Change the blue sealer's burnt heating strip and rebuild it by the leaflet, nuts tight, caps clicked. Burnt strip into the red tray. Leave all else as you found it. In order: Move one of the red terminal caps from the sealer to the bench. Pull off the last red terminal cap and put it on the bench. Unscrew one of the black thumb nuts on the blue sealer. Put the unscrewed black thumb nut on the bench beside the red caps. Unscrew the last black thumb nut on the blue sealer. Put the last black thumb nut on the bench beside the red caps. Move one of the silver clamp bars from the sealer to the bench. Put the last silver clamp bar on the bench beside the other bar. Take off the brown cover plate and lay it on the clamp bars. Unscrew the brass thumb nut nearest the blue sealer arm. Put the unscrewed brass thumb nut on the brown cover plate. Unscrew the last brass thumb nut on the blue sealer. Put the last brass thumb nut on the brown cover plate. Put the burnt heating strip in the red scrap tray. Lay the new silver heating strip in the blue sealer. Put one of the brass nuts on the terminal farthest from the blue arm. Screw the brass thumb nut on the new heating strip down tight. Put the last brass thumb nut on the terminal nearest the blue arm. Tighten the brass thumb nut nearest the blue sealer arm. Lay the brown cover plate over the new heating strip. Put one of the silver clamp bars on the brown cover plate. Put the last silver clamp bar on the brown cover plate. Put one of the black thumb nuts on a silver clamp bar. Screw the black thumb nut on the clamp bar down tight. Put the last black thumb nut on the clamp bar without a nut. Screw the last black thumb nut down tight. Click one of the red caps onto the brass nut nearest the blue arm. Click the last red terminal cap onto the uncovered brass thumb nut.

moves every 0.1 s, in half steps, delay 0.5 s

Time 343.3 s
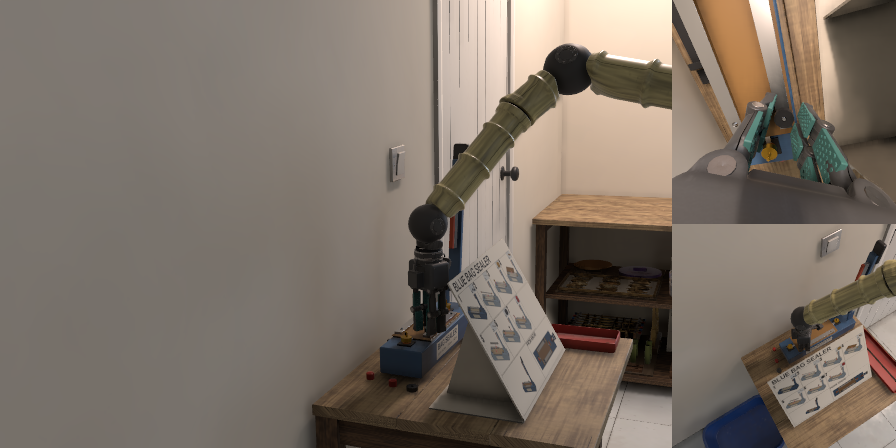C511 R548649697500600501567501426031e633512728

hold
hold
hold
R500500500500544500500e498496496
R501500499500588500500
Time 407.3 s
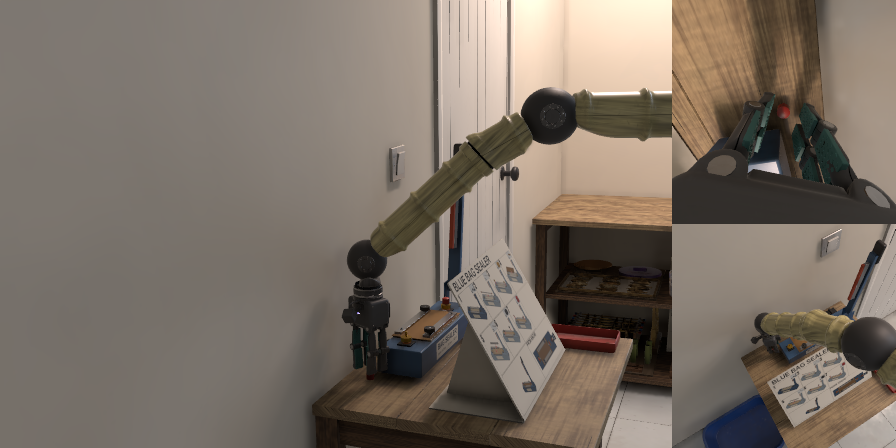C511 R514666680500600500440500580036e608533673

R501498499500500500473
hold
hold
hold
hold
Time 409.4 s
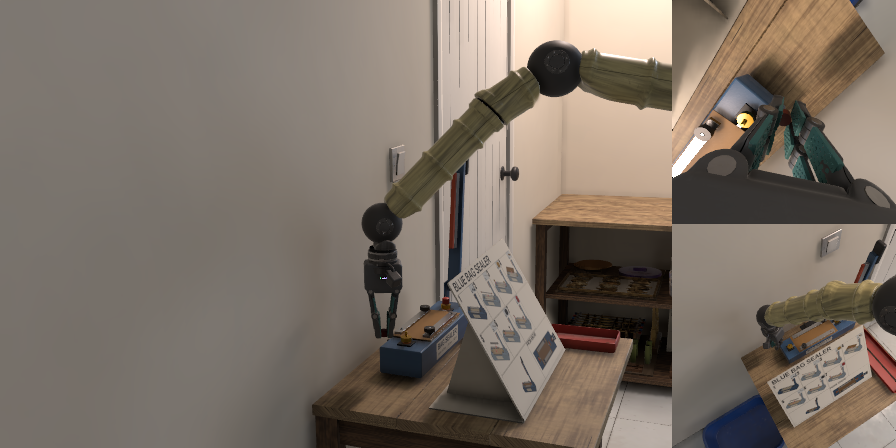C511 R523644681499600500401499490013e615508689

hold
R501498499500500500500
hold
hold
hold
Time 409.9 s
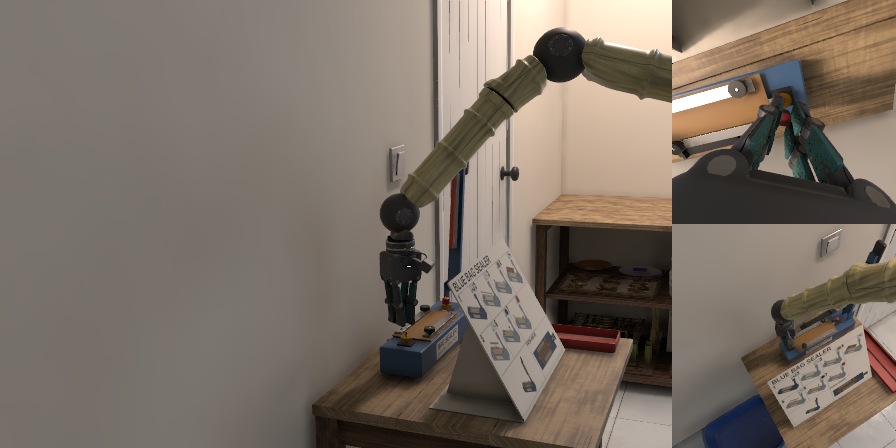C511 R532642690500600500417500445013e621503702

hold
R503500497
R505502494
R507502493
R505502491
R504504493
R505506494
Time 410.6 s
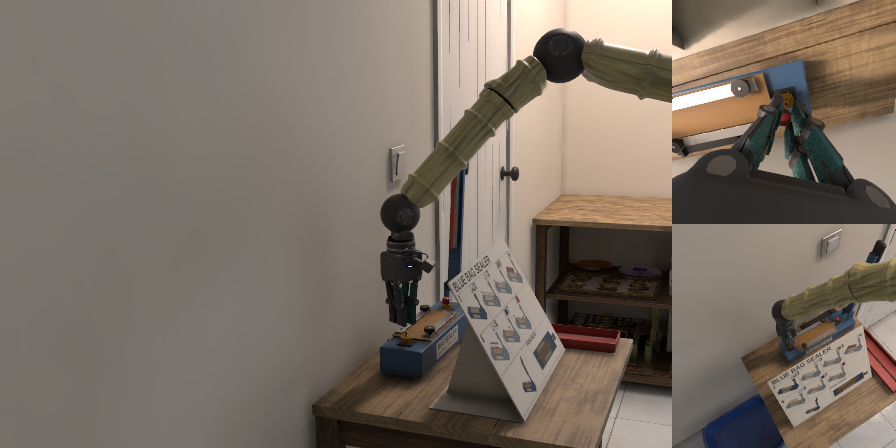C511 R532642690500600500417500444013e621503703

R504506496
R501508496
R500508497
R501508499
R503508500
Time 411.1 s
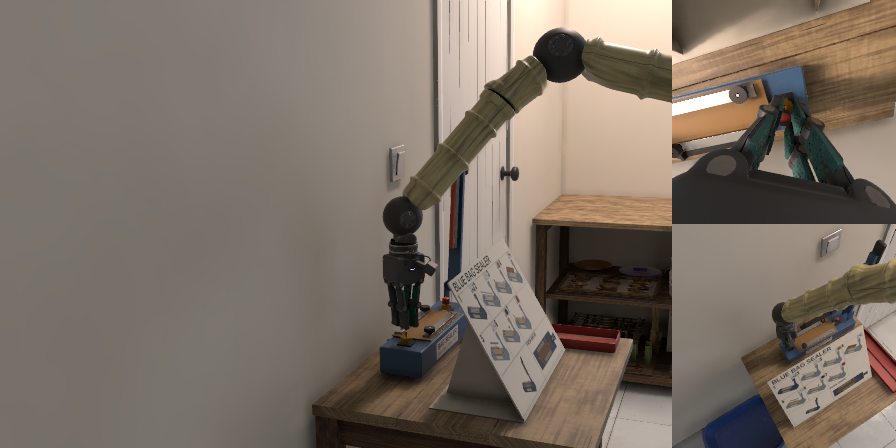C511 R534644689500600500417500444013e621503702

R503510500
R501510499
R500510497
R500508500
R500508500
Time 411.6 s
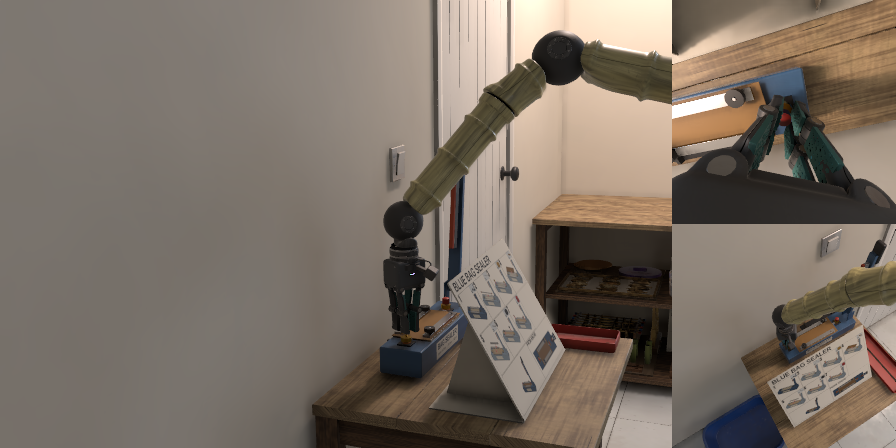C511 R534646688500600500417500444013e620504701

R500510500
hold
hold
R500504500
R500500500500500500520
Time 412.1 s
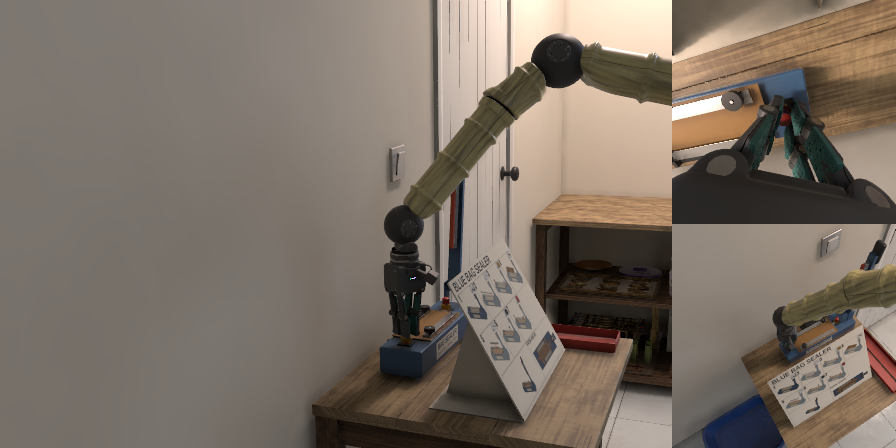C511 R534648688500600500417500444013e619506701

R500498500
hold
hold
hold
hold
hold
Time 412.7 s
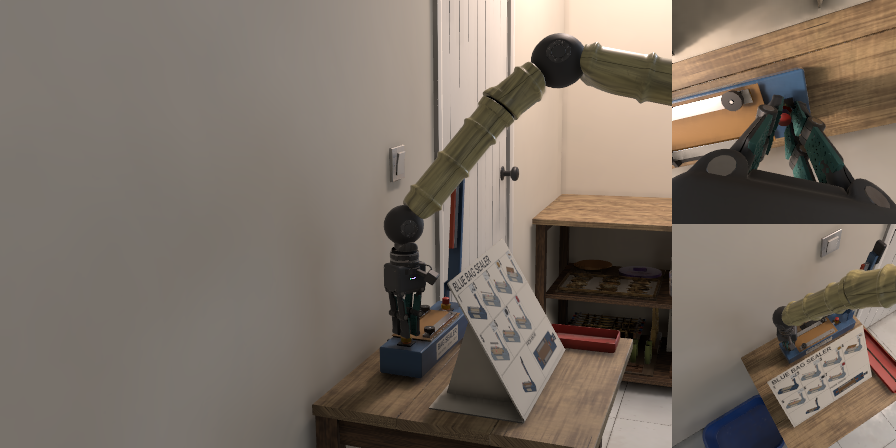C511 R534648688500600500417500444021e619506701

R501486499
R501470499
R501450499
R503436497e518460513
R502424491
R499420489500500500540
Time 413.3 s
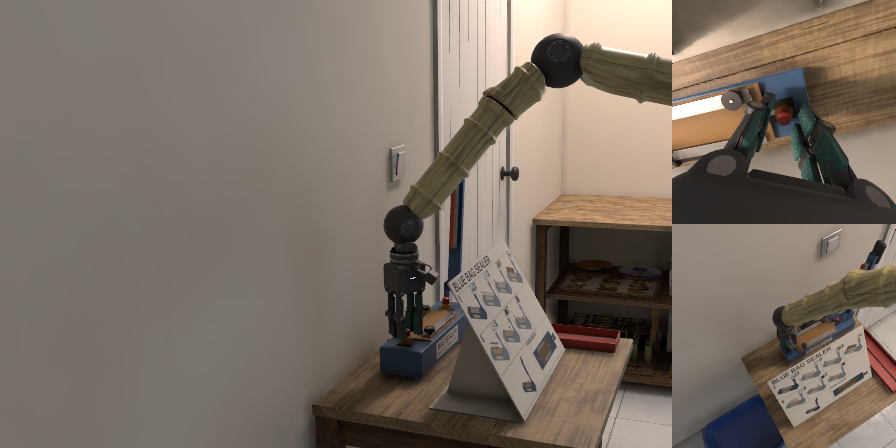C511 R534648688500600500417500444033e619506701

R495432485500500500540
R493450483501500499540
R492466485500500497531
R491478489
R495488493
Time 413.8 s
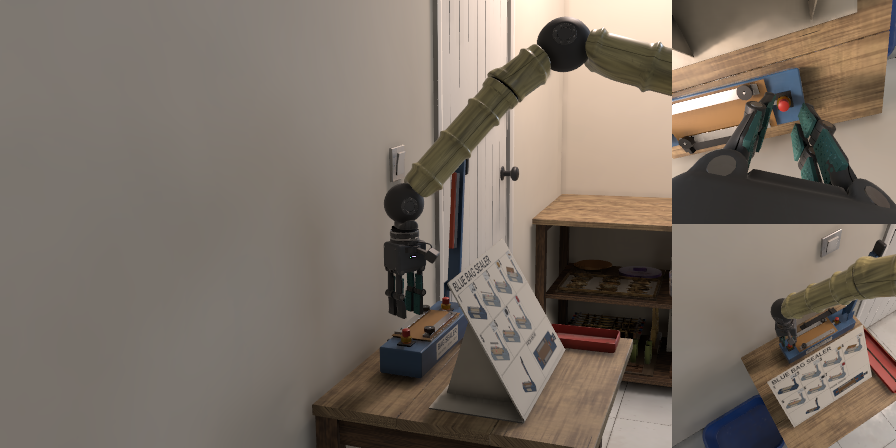C511 R534634688499600500417499444033e623496703

hold
hold
hold
hold
hold
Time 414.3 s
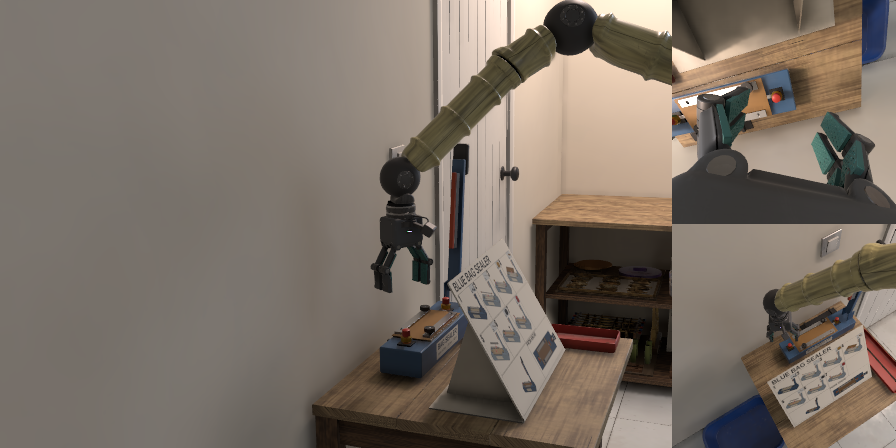C511 R532621684500600500417500444090e626489701

hold
hold
hold
hold
hold
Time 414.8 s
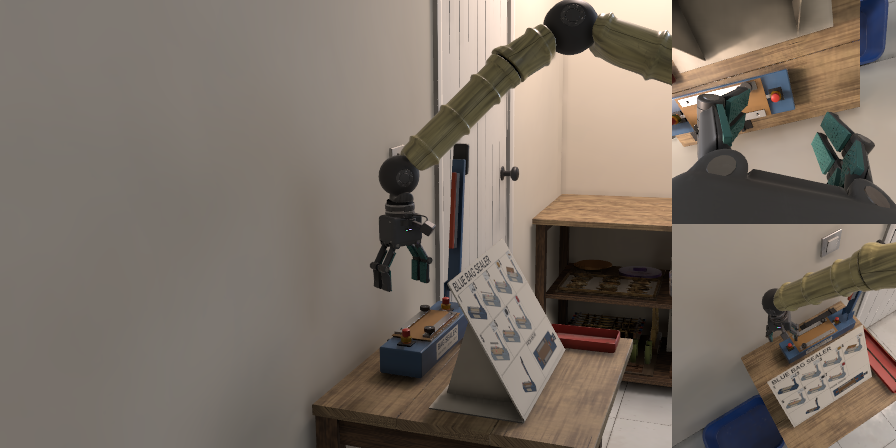C511 R532621684500600500417500444090e626489701

hold
hold
hold
hold
hold
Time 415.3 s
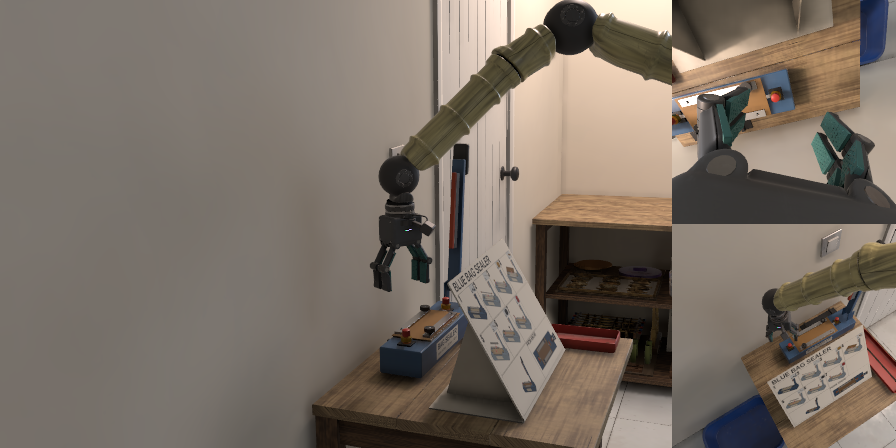C511 R532621684500600500417500444090e626489701

done
